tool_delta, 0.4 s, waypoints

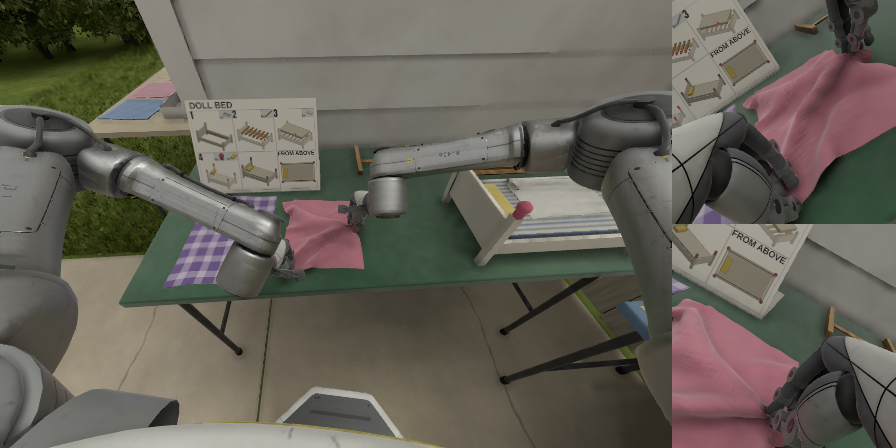R 51 525 474, -16 99 3, -5 -3 100, 0, tips 18 49 132, 25 58 135, 6 55 134, -11 51 131. L -127 553 329, 8 100 4, 5 4 -100, 6, tips 17 -40 134, 25 -64 135, 6 -60 135, -11 -64 131. Base. Head 6 48. Camera 569, 0 75 67, 100 0 0

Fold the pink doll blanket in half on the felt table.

R500500500t503526486i496481490m500491495r500501500 L500505497499500500501t499503500i500500500m500503499r500500500 B500500500
